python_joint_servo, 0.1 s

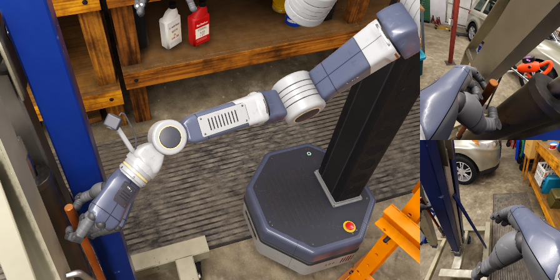R joints -56 80 75 114 -36 -97 -16, 511 -78 1152, 12 63 -76, 97 -25 -5, 96, tips 15 -12 123, 21 106 124, 4 106 125, -13 107 122, -28 104 102. L joints -11 48 25 47 114 30 -68, 792 302 998, 84 -12 -53, -24 -96 -17, 20, tips 16 -23 106, 17 -72 107, 6 -43 72, -10 -40 65, -22 -39 56. Torso joints 647. Camera 638 698 1658, -18 -60 -78, -96 28 0
right.servo_j([-0.971, 1.402, 1.310, 1.998, -0.630, -1.700, -0.280])
right.gripper.move(0.096)
right.move_thumb(0.015, -0.012, 0.123)
right.move_index(0.021, 0.106, 0.124)
right.move_middle(0.004, 0.106, 0.125)
right.move_ring(-0.013, 0.107, 0.122)
right.move_little(-0.028, 0.104, 0.102)
left.servo_j([-0.184, 0.833, 0.445, 0.816, 1.983, 0.524, -1.181])
left.gripper.move(0.020)
left.move_thumb(0.016, -0.023, 0.106)
left.move_index(0.017, -0.072, 0.107)
left.move_middle(0.006, -0.043, 0.072)
left.move_ring(-0.010, -0.040, 0.065)
left.move_little(-0.022, -0.039, 0.056)
torso.move(0.647)

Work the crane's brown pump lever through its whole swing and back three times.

right.servo_j([-0.972, 1.402, 1.310, 2.000, -0.630, -1.701, -0.280])
left.servo_j([-0.194, 0.811, 0.455, 0.863, 2.025, 0.532, -1.230])
left.move_thumb(0.017, -0.022, 0.107)
left.move_index(0.017, -0.071, 0.107)
left.move_middle(0.006, -0.043, 0.075)
left.move_ring(-0.010, -0.040, 0.067)
left.move_little(-0.022, -0.040, 0.058)
